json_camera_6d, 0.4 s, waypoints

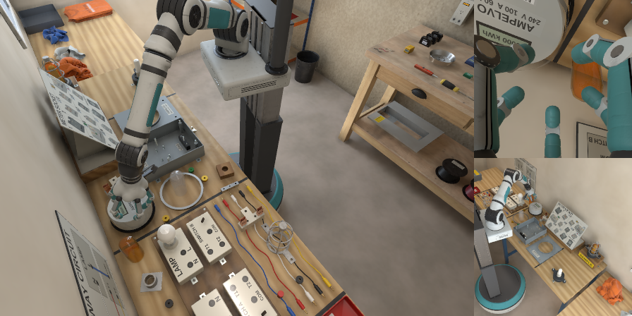R -359 167 939, -26 72 64, 7 67 -74, 67, tips 0 -42 147, 40 -13 146, 24 33 147, -25 33 147, -39 -13 147. Base. Camera 1889, 0 -62 -78
{"arm": {"position": [-0.359, 0.167, 0.939], "rotation": [0.964, 0.147, 0.222, 0.066, 0.674, -0.735], "gripper": 0.067, "thumb": [0.000, -0.042, 0.147], "index": [0.040, -0.013, 0.146], "middle": [0.024, 0.033, 0.147], "ring": [-0.025, 0.033, 0.147], "little": [-0.039, -0.013, 0.147]}, "base": [0.000, 0.000, 0.000]}

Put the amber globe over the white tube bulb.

{"arm": {"position": [-0.343, 0.239, 0.889], "rotation": [0.864, -0.089, 0.496, 0.420, 0.672, -0.610], "gripper": 0.067, "thumb": [0.000, -0.041, 0.146], "index": [0.039, -0.013, 0.146], "middle": [0.024, 0.033, 0.147], "ring": [-0.024, 0.033, 0.146], "little": [-0.039, -0.012, 0.147]}, "base": [0.000, 0.000, 0.000]}
